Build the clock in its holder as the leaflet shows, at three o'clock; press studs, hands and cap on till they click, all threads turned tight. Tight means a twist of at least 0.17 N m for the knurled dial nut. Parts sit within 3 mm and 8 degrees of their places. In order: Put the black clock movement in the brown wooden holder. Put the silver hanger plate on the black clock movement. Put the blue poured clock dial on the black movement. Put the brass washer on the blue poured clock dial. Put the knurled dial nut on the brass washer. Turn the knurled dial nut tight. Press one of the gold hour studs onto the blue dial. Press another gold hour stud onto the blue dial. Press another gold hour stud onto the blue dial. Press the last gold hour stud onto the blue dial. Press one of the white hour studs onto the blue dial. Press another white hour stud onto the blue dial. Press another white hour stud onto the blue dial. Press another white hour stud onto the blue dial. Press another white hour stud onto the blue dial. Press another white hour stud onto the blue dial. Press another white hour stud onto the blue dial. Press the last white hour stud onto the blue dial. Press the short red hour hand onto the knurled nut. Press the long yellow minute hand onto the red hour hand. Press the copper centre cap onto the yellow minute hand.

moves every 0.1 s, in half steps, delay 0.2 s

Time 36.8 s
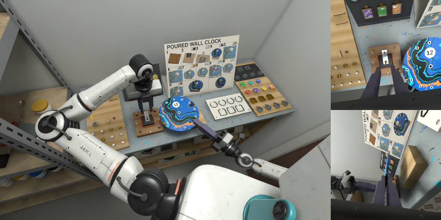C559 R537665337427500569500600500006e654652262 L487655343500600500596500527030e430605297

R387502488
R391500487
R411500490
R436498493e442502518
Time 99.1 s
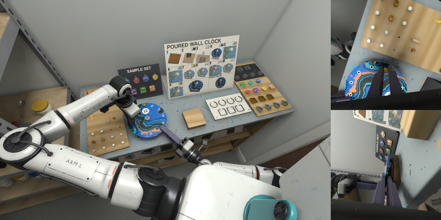C559 R504676333428500569500600500006e625662270 L467675338500600500428500569015e423595278

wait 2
L500498500
L500486500
L494476497e499500493
L469478480
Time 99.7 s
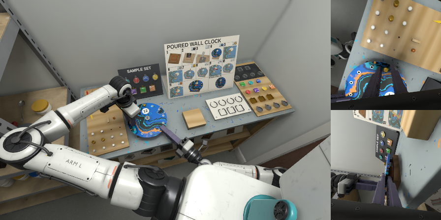C559 R504676333428500569500600500006e625661270 L467674338500600500428500569027e423595278

L439484461
L417496447
L406508441
L404514440
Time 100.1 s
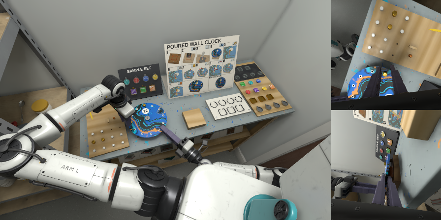C559 R504676333428500569500600500006e625661270 L458670332500600500428500569027e423585265

L411514444
L434514459e507490451
L455512474
L479508487
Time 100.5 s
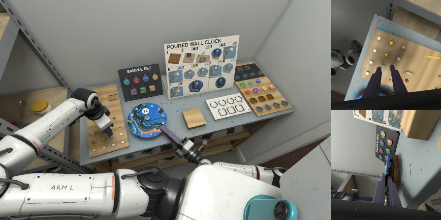C559 R504676333428500569500600500006e625661270 L438673320500600500428500569027e425579250

L493502496
hold
hold
L500520500
L500540500
